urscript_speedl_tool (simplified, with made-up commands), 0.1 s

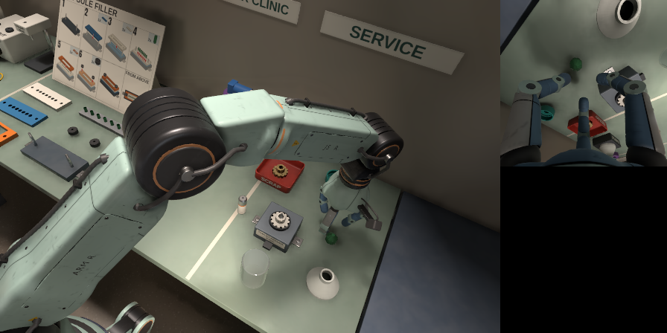R 238 617 401, -1 100 1, -99 -1 14, 45, tips 0 -31 147, 27 15 147, -26 15 147. Base. Camera 1526, 6 75 66, 100 -8 0

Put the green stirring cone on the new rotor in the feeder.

speedl(in_tool([0.000, -0.040, 0.081, -0.01, 0.03, -0.16]), a=5)
rq_move(172)
set_thumb([0.000, 0.000, 0.000])
set_index([0.000, 0.000, 0.000])
set_middle([0.000, 0.000, 0.000])
set_base([0.000, 0.000, 0.00])
